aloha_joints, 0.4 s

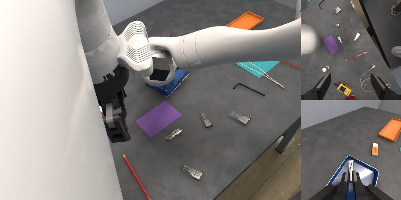R joints 49 51 13 71 42 58 -104, 669 -68 57, 55 -45 -70, -64 -77 0, 9. L joints -10 7 -30 85 -2 84 95, 416 199 278, 4 -11 -99, -91 40 -8, 85. Camera 146 272 640, 57 -28 -77, -52 -85 -8
[-0.177, 0.130, -0.521, 1.487, -0.027, 1.466, 1.656, 1.00, 0.847, 0.896, 0.219, 1.238, 0.741, 1.011, -1.814, 0.10]

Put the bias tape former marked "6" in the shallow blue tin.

[-0.177, 0.130, -0.521, 1.487, -0.027, 1.466, 1.656, 1.00, 0.856, 0.931, 0.231, 1.260, 0.749, 0.968, -1.857, 0.10]
